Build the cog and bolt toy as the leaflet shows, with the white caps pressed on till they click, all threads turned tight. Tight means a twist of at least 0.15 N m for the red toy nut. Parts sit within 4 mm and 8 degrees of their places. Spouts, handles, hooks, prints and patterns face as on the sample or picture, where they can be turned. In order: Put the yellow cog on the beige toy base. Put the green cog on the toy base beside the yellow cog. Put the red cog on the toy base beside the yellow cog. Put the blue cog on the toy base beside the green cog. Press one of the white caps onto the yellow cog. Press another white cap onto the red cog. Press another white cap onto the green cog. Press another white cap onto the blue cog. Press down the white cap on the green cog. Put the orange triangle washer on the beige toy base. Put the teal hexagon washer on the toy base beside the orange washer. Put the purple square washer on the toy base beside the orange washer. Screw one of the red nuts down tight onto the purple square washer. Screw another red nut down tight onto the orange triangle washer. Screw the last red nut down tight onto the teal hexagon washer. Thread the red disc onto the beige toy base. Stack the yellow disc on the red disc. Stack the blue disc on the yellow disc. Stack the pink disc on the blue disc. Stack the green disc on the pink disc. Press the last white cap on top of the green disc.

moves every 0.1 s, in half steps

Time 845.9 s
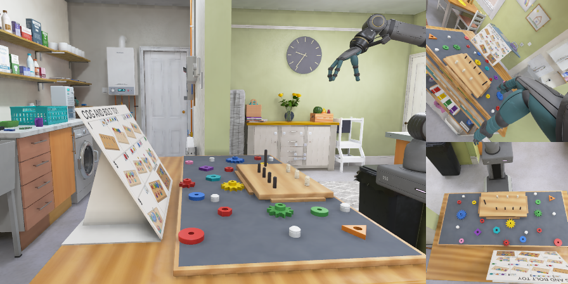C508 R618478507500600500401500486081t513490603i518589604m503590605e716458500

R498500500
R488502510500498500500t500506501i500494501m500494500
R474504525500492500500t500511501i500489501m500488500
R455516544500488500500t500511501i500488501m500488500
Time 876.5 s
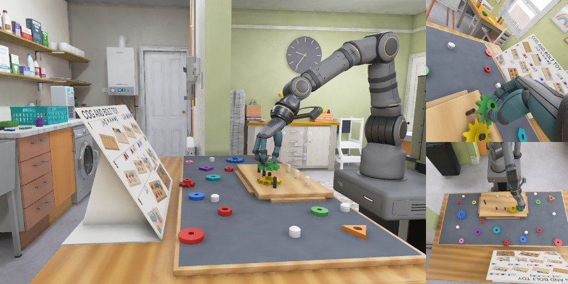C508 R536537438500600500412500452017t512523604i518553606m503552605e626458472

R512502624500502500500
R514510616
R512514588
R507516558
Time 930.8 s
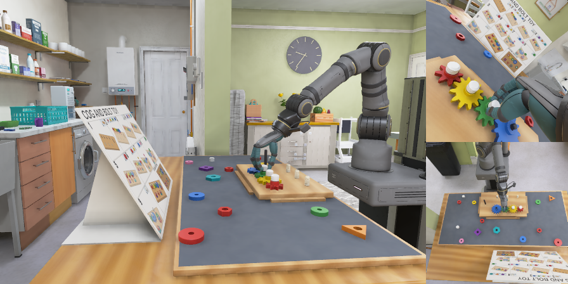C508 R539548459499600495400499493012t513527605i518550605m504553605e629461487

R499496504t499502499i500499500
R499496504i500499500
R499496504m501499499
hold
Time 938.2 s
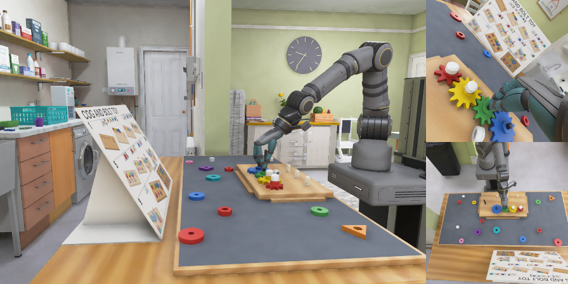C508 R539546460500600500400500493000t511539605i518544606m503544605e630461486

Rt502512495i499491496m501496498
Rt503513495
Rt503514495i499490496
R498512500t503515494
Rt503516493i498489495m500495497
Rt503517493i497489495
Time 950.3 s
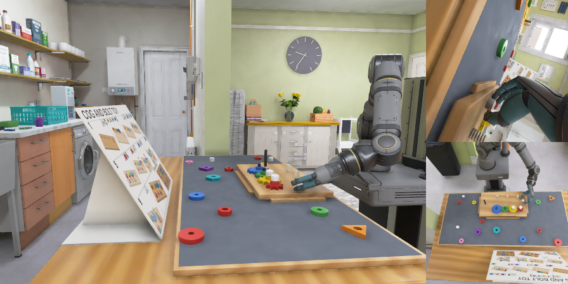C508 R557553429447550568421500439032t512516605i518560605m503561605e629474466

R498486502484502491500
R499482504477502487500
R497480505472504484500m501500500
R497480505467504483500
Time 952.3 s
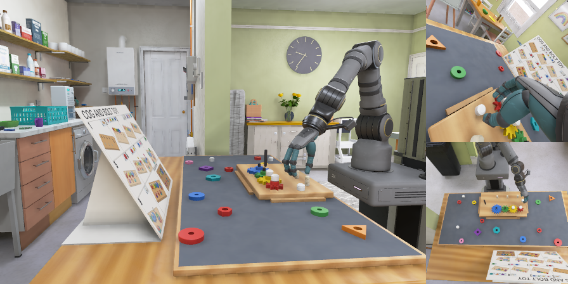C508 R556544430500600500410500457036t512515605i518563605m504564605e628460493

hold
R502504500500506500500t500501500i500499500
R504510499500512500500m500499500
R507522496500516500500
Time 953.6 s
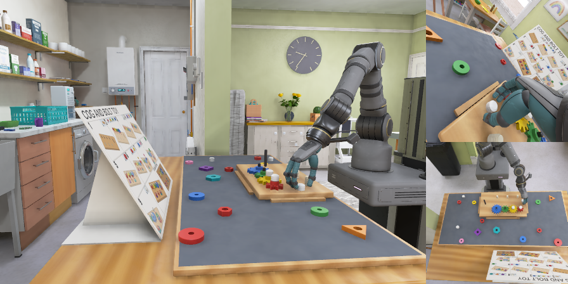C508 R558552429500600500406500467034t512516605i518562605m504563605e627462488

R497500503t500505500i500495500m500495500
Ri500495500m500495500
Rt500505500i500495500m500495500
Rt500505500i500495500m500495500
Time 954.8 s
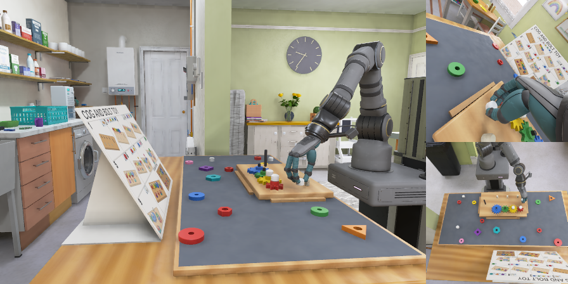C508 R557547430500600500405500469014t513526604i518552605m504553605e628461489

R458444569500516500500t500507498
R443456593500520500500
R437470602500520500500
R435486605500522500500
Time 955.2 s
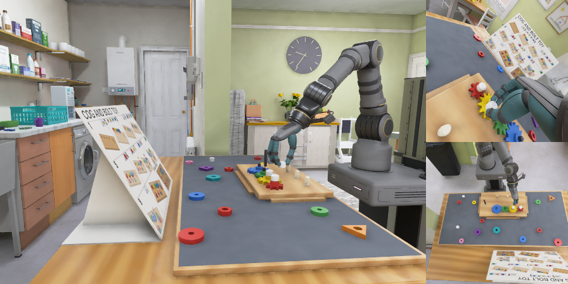C508 R547540446500600500402500481015t513525604i517552605m504553605e629459496

R440498600500520500500e492500510
R454508576500518500500
R470514550500514500500
R485512526t501509498
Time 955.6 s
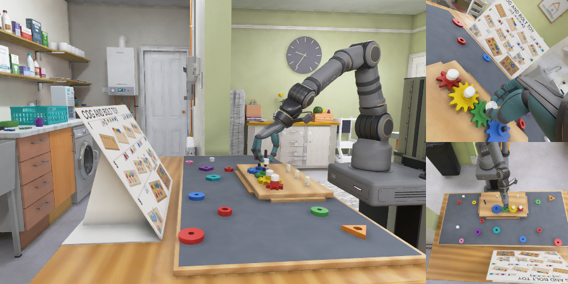C508 R539542459500600500400500492015t513525604i517552605m504553605e627459497

R492506512500504500500t501507498
R497502505
Rt500507498
Ri500496499
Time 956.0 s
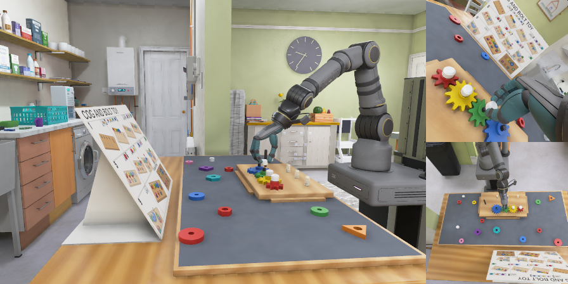C508 R539542460500600500400500492015t513525604i517552605m504553605e627460497

hold
hold
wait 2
R500508500
R500516498500502500500
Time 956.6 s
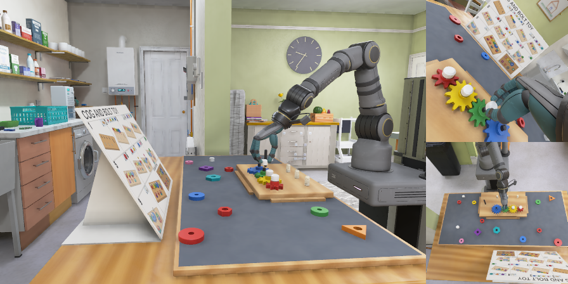C508 R539542460500600500400500492015t513525604i518552605m504553605e627460497

R500522498
R500520500
R500514502
hold
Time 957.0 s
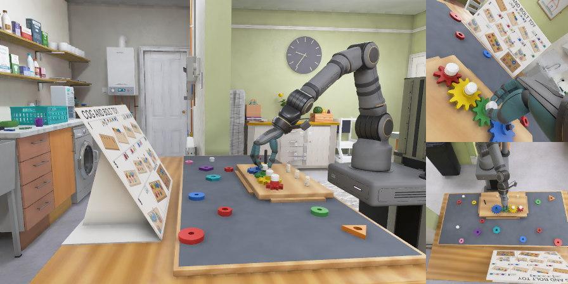C508 R539546459500600500400500493015t513525604i518552605m504553605e625460495

hold
hold
R498498502t500506499i500497499m500498500
R498496502t500502500i500499500m500499500
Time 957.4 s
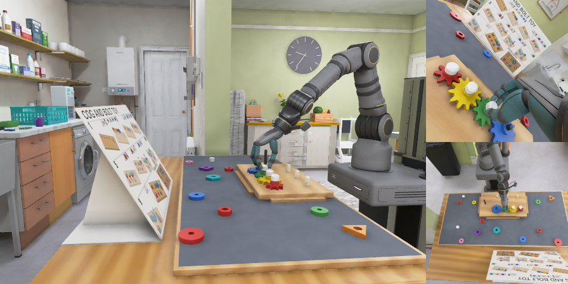C508 R539546459500600500400500493015t512525604i518552605m504553605e625460495

Rt500499500i500501500m500501500
Rt500499500i500501500
Rt500498500i500502500m500502500
R500498500t500498500i500503500m500503500
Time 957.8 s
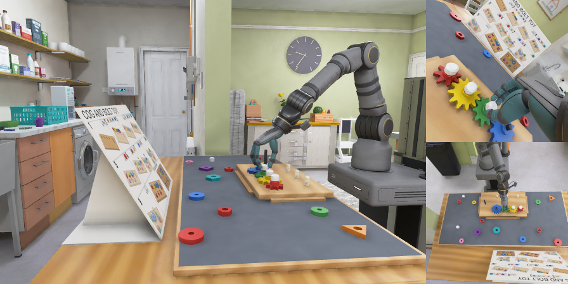C508 R539546460500600500400500493019t512523605i518554605m504555605e625460495

R500486502t500496500i500504500m500504500
R503476503t500498500i500504500
R501478504m500502500
Ri500502500
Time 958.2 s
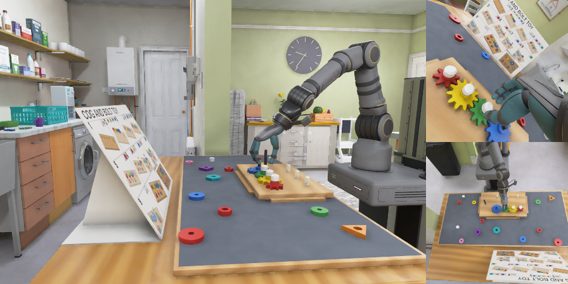C508 R539543460500600500400500493025t512520605i518558605m504558605e627460497

Rm500501500
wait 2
Rt500506500i500495500m500495500
hold
R500502502i500495500m500494500
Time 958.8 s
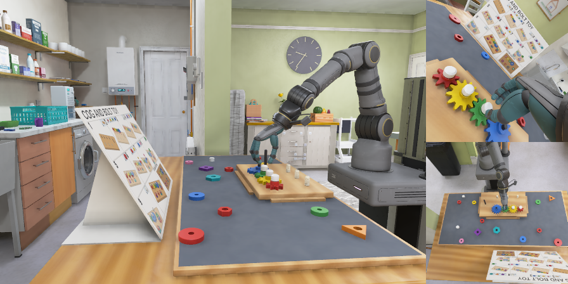C508 R539543460500600500400500493019t512524605i518555605m504556606e627460497

Rt500505500i500495500m500494500
Rt500504500i500495500m500494500
Rt500505500i500494500m500494500
Rt500505500i500494500m500494500
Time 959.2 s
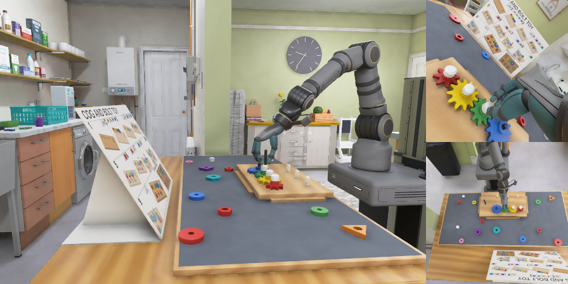C508 R539543460500600500400500493008t512529605i518550606m504549606e627460497

Rt500505500i500494500m500494500
Rt500505500i500494500m500495500
Rt500504500m500498500
R498504500t501506498i499495498m500497498
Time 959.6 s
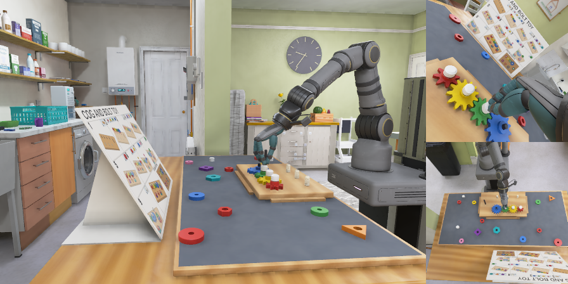C508 R539543460500600500400500493000t512534605i518544606m504543606e627460497

R498510500t501511496i499491497m500496498
R498514500t501512496m500496498
R500516502t501504499i500496499m500499500
R500518502t501507498i499495498m500498499
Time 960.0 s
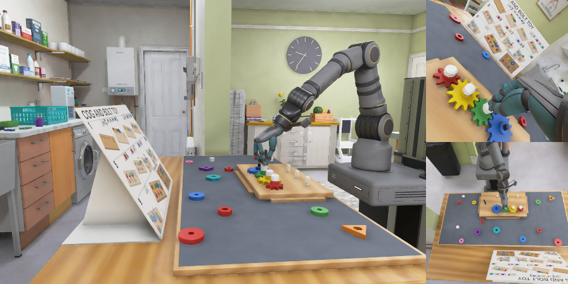C508 R539544460499600500400499493000t512536604i518541605m503541605e626460496

R500520502
R500522502
hold
hold
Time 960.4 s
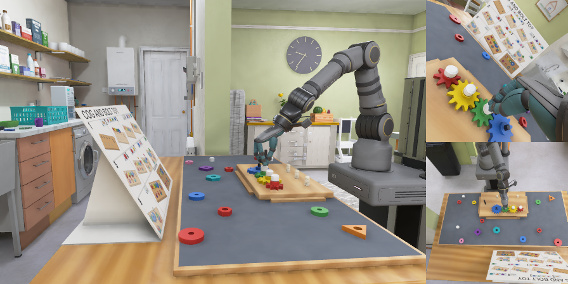C508 R539544459499600499400499493000t511535605i518541605m503540604e626460496

R499514504
R499504504
R499498504
R501494504
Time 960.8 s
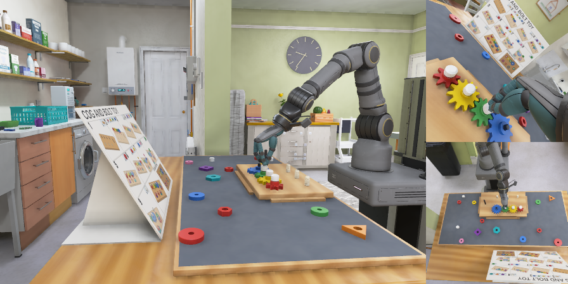C508 R539544460500600500400500493000t512536605i518542605m503541605e626460496

R500492502
R500494502t502506498m501499500
Rt502507497
Rt502508497m500498499
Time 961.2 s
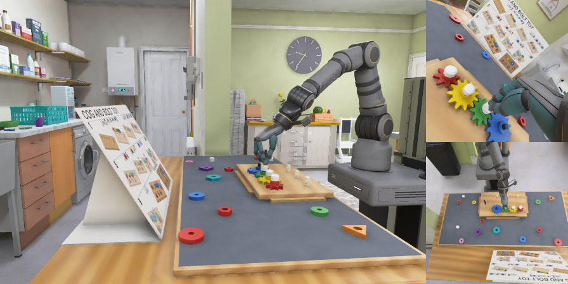C508 R539543460500600500400500493000t512536604i518542605m504541605e627460497

Rt502510496i499493497
Rt502512496i499491497m500496498
Rt502513495i499491496
Rt502509496i499494497m500499498
Rt501498499i500504500m500507500
R498502502t501486500i501513500m499516501
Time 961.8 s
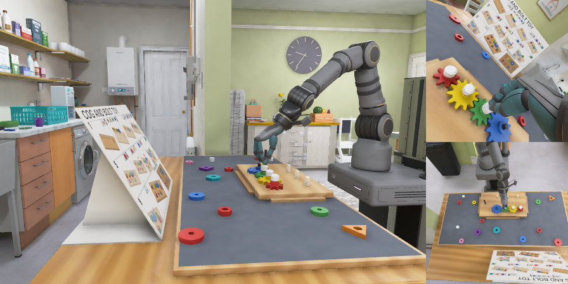C508 R539543460500600500400500493000t512537604i518543605m503542604e627460497

Rt501483501i501517501m500512501
Rt500486501i500512500m501510500
Rm501505500
R500504500t500498500
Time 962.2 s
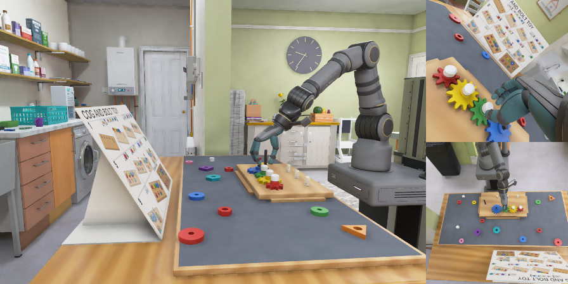C508 R539543460500600500400500493023t512521604i518558605m504556605e627460497

R500512500
R500518500
R498520502
R498516502
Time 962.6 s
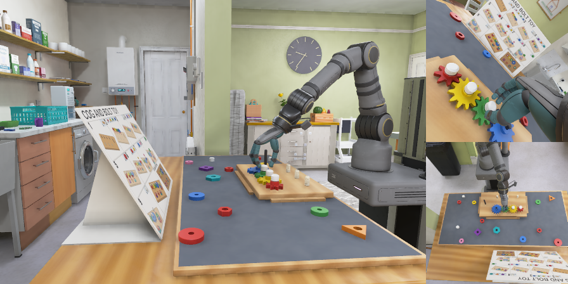C508 R539546460500600500400500493025t512521604i518558605m504558605e626460496

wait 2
R500500502
hold
Rt500501500i500499500m500499500
Rt500505500i500495500m500495500
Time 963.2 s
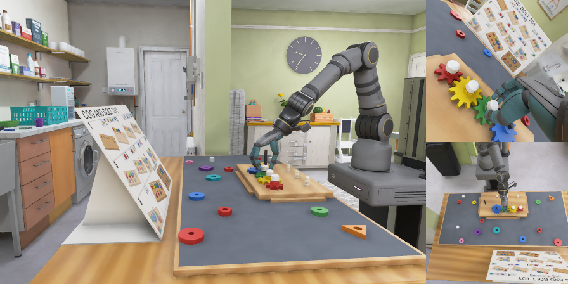C508 R539547460500600500400500493024t513521604i518558605m504557605e625460496

R498502500
Rt500505500i500495500m500495500
Rt500502500i500495500m500495500
R500500502t500501500i500499500m500499500
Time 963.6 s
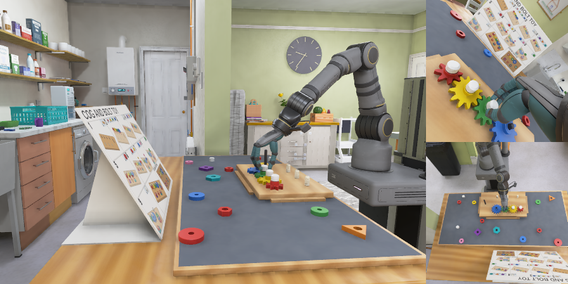C508 R539547460500600500400500493016t512524605i518553606m504553606e625460495

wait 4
R498498502
R498496502
hold
R500496500
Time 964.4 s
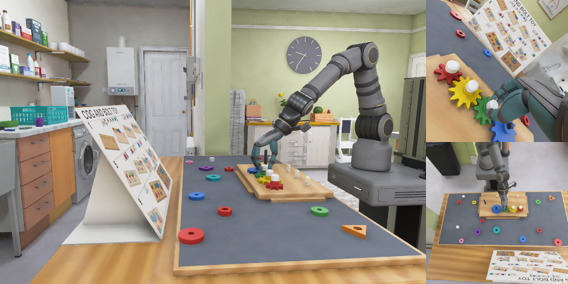C508 R539547460500600500400500493017t512524605i518554606m504553606e625460496

hold
hold
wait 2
R500496502t501503499i500498499m500499499
R500494502t501504499
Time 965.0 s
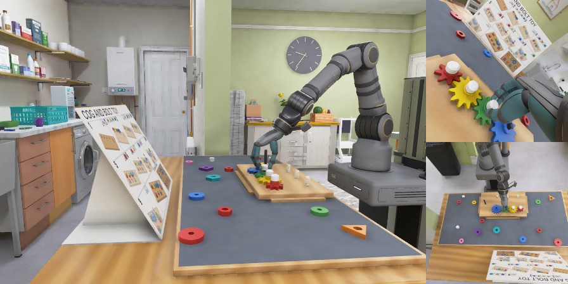C508 R539547460500600500400500493016t513524605i518553606m504553606e625460496

R498494502t501505499i500496499m500498499
hold
hold
hold
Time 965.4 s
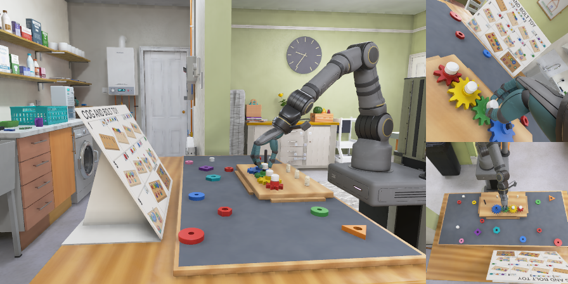C508 R539546460500600500400500493015t513525605i518553605m503553605e625460496

hold
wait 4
R500490502t500509498i499495499m500497500
R500482502t501512497i499492498m500496499
R498482502t501512496
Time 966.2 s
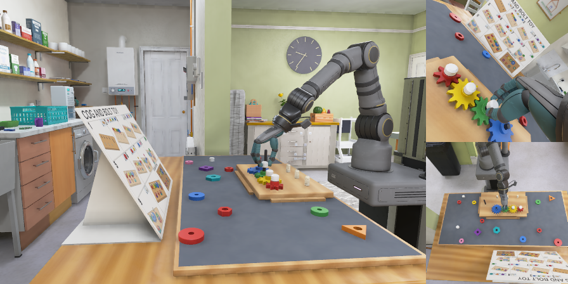C508 R539544460500600500400500493014t513526605i518552606m503552606e626460496

Rt501512496i499491497m500495498
R498496500
hold
hold
hold
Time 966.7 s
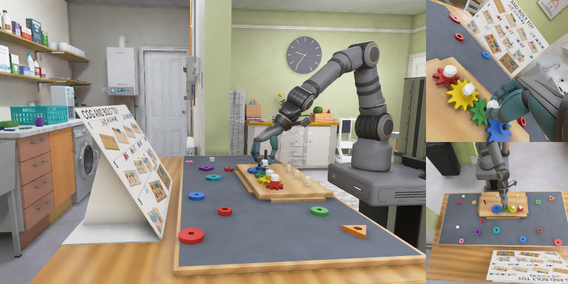C508 R539543460500600500400500493014t513526604i517552605m503552605e626460497

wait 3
R500506502
R500514502
R500520500
R500520500
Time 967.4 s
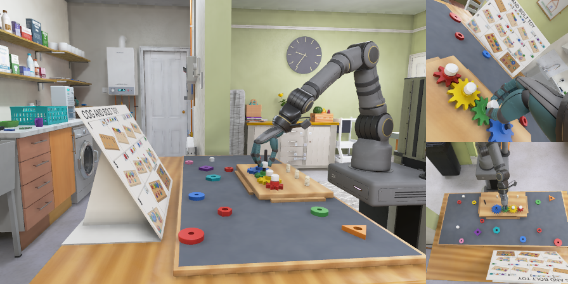C508 R539545460500600500400500493014t513526604i517552605m503552605e626460496

hold
R498504502
hold
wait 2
Rt500509498i500494498m501497499
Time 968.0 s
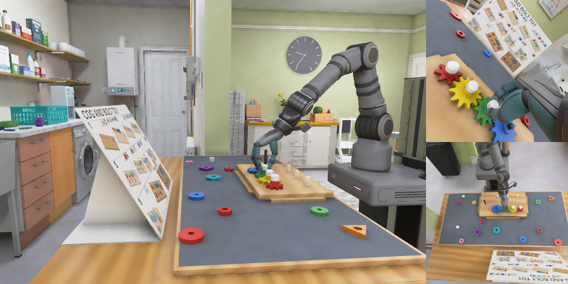C508 R539547460500600500400500493014t513526604i517552605m503552605e625460496

R500498502t500503499i500498499m500499499
Rt500499500i500501500m500501500
Rt500499500i500501500m500501500
Rt500498500i500502500m500502500
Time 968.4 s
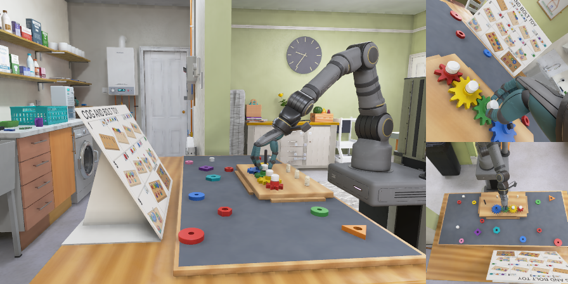C508 R539547460500600500400500493017t512524604i517553605m503553605e625460496

R498498500t500498500i500502500m500503500
R498490502t500496500i500505500m500506500
R500480502
R500476502m500503500
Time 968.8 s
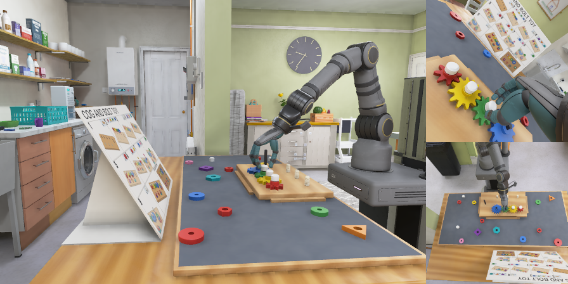C508 R539545460500600500400500493026t512520604i518558605m503559605e626460497

R500478502
hold
R498494502
hold
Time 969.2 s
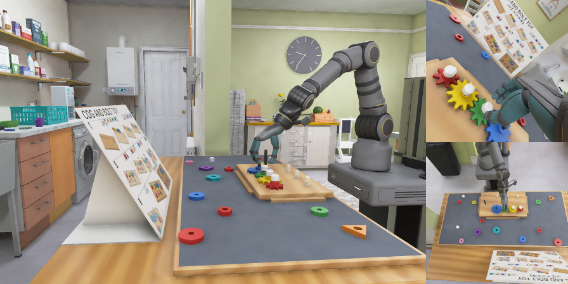C508 R539543460500600500400500493027t512520604i518559605m503559605e627460497

hold
Rt501504500i500497500m500497500
Rt501506500i500495500m500495500
Ri500495500m500495500
Rt500505500i500494500m500494500
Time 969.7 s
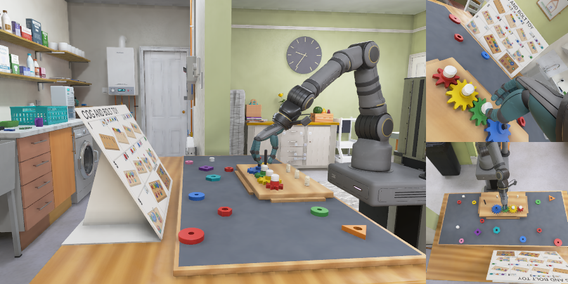C508 R539543460500600500400500493017t513525604i518554605m503554605e627460497

Rt500504500i500494500m500494500
Rt500504500i500494500m500494500
Rt500504500i500494500m500494500
Rt500504500i500494500m500494500
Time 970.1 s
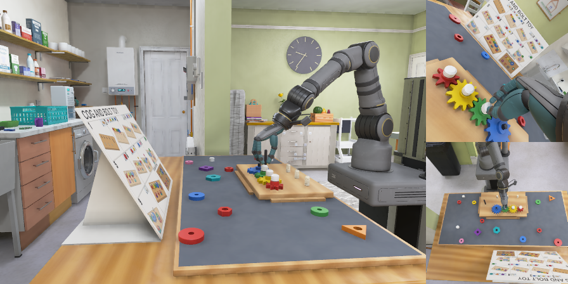C508 R539543460500600500400500493005t513530605i518547606m503547606e627460497

Rt500504500i500494500m500494500
R498502502t500505500
R498506502t500505500i500497499
R500512502t500503499i500498499m500499499
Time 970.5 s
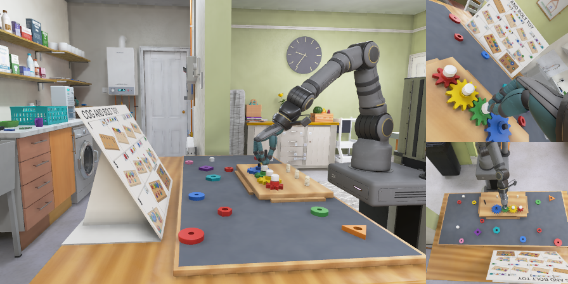C508 R539543460500600500400500493000t513534605i518543606m503542606e626460497

R500514500t500505498i500495498m500498499
R500516500t500505498
R500518502t500504499i500496499
R502520502t501507498i499494498m501497499
